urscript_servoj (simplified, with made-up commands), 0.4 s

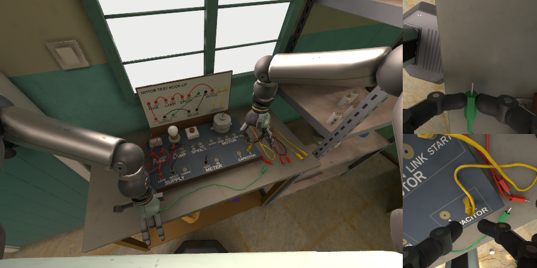R joints 106 28 -125 84 -72 26 -116, 552 -229 114, -19 0 -98, -21 -98 4, 16, tips 0 -17 143, 23 79 144, 0 16 146, -23 79 144. L joints 92 38 -122 138 -65 -17 17, 285 167 25, -8 -2 -100, 97 21 -8, 8, tips 0 15 129, 23 -89 140, 0 -11 131, -23 -85 142. Torso joints 756. Base. Head -1 50. Camera 132 -1 659, 64 -1 -77, -2 -100 0
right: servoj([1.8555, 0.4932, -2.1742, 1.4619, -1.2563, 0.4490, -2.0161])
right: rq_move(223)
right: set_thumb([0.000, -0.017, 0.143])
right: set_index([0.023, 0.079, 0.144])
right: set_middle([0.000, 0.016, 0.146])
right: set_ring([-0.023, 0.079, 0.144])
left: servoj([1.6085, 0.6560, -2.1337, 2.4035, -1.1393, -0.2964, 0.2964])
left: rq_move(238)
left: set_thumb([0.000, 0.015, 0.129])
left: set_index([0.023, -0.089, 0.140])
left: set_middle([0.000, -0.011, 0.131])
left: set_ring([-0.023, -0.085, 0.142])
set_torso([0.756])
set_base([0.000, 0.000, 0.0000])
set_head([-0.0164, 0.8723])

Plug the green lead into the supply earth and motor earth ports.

right: servoj([1.9173, 0.5080, -2.1452, 1.4433, -1.2878, 0.4908, -1.7824])
right: rq_move(213)
right: set_thumb([0.000, -0.021, 0.145])
right: set_index([0.023, 0.100, 0.132])
right: set_middle([0.000, 0.018, 0.146])
right: set_ring([-0.023, 0.102, 0.131])
left: servoj([1.6086, 0.6573, -2.1338, 2.4034, -1.1390, -0.2961, 0.2950])
left: rq_move(255)
left: set_thumb([0.000, 0.012, 0.128])
left: set_middle([0.000, -0.006, 0.129])
set_base([0.000, 0.000, -0.0004])
